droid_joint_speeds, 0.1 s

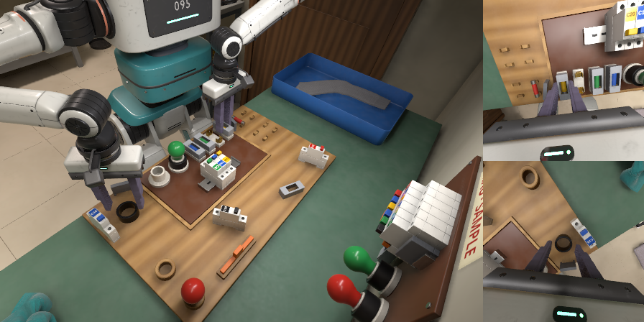R joints 83 80 -87 123 -93 87 83, 355 -350 64, 0 0 -100, -64 -77 0, 60. L joints 112 10 -115 121 -80 61 109, 296 15 58, 0 0 -100, 10 -100 0, 25. Torso joints 323. Base. Camera 765 -440 613, -43 52 -74, 71 70 8

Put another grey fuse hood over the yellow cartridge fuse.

[-0.01, -0.03, -0.01, -0.04, 0.00, -0.01, -0.01, 0.53, -0.15, -0.08, -0.18, -0.07, -0.20, -0.14, 0.05, 1.00, 0.002, 0.000, 0.000, 0.00]
